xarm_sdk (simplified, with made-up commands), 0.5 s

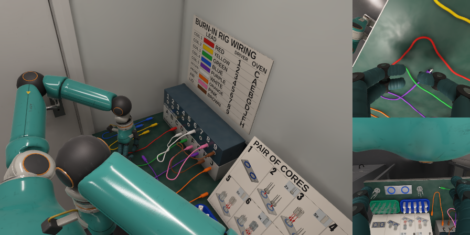R 197 -63 326, 1 0 -100, 0 100 0, 126, tips 0 -75 146, 12 74 147, -12 74 147. L 418 345 52, 6 -11 -99, 81 58 -2, 17, tips 0 18 129, 12 -16 130, -12 -16 130. Base. Camera 169 -317 840, 43 63 -64, 85 -52 6
right.set_servo_cartesian([197.0, -63.3, 326.3, -180.0, 0.3, 179.9])
right.set_gripper_position(850)
right.move_thumb(0.0, -74.9, 145.6)
right.move_index(11.5, 73.6, 146.7)
right.move_middle(-11.5, 73.6, 146.7)
left.set_servo_cartesian([418.0, 344.6, 51.5, -178.9, 7.3, 125.6])
left.set_gripper_position(112)
left.move_thumb(0.0, 17.6, 129.3)
left.move_index(11.5, -15.9, 130.3)
left.move_middle(-11.5, -16.1, 130.2)
base.move(0.0, 0.0, 0.0)

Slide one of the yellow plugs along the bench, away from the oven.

right.set_servo_cartesian([197.3, -63.4, 326.3, -180.0, 0.3, 179.9])
left.set_servo_cartesian([484.6, 442.6, 53.1, -178.9, 7.6, 154.0])
left.set_gripper_position(114)
left.move_thumb(0.0, 17.9, 129.4)
left.move_index(11.5, -16.1, 130.4)
left.move_middle(-11.5, -16.3, 130.2)
